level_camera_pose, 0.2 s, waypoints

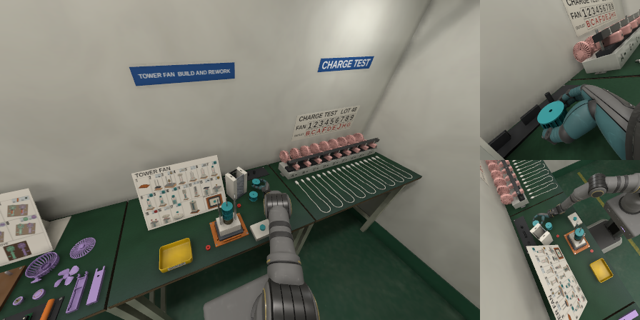R 107 740 732, -75 27 61, 63 0 78, 45, tips 13 10 105, 20 68 105, 5 68 105. Base. Camera 776, 0 60 80, 100 0 0
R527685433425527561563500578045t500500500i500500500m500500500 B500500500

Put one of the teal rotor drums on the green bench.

R527685433425527561563500578030t501511499i500495500m500494499
